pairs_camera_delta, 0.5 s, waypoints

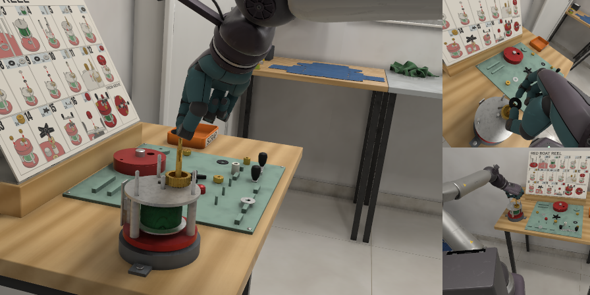R -54 -16 668, -38 89 25, -9 -30 95, 10, tips 17 28 106, 18 63 109, 6 43 68, -10 41 60, -21 40 54. Base. Camera 339, 8 -95 -29

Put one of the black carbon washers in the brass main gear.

position x=-1 y=+11 z=+5 rotation rx=-0.1 ry=+0.0 rz=+0.0 grip=-3 thumb thumb_x=-1 thumb_y=+1 thumb_z=+0 index index_x=+1 index_y=-4 index_z=-2 middle middle_x=+0 middle_y=+1 middle_z=-1 ring ring_x=+0 ring_y=+0 ring_z=+0 little little_x=+0 little_y=+0 little_z=+0 | base forward=+0 left=+0 turn_left=+0.0
